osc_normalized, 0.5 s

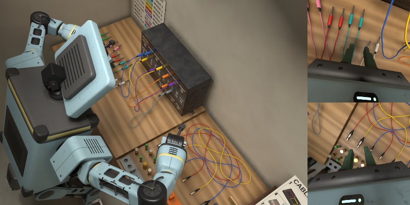R 473 -305 176, 26 27 -93, 70 -71 -1, 30. L 480 338 106, 37 2 -93, 4 -100 0, 29. Base. Camera 10 -743 1519, 32 43 -84, 84 -53 5

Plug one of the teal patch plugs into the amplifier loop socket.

[0.000, 0.000, 0.000, 0.000, 0.000, 0.000, 0.46, 0.534, 0.081, -0.287, 0.014, -0.334, 0.000, 0.47, 0.000, 0.000, 0.000]
